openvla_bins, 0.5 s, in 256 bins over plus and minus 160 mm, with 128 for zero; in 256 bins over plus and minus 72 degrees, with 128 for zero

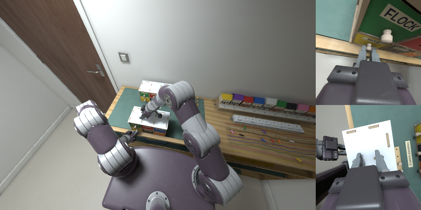R -119 77 803, -51 41 76, 22 -79 57, 40. L -179 227 864, 33 -12 94, 94 1 -33, 16. Base. Camera 869, 0 -59 -81

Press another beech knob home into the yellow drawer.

128 128 128 128 128 128 109 129 126 129 128 128 128 0 128 128 128
